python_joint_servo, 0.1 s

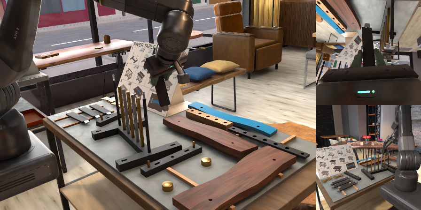R joints 43 39 71 42 91 -135, 483 -252 269, 25 68 -69, -97 16 -19, 33. Torso joints 492. Base. Camera -71 -1003 532, 55 76 -35, 79 -60 -8
arm.servo_j([0.742, 0.688, 1.233, 0.733, 1.587, -2.357])
arm.gripper.move(0.033)
torso.move(0.492)
base.move(0.000, 0.000, 0.000)

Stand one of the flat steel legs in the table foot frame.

arm.servo_j([0.756, 0.783, 1.229, 0.730, 1.526, -2.426])
arm.gripper.move(0.000)
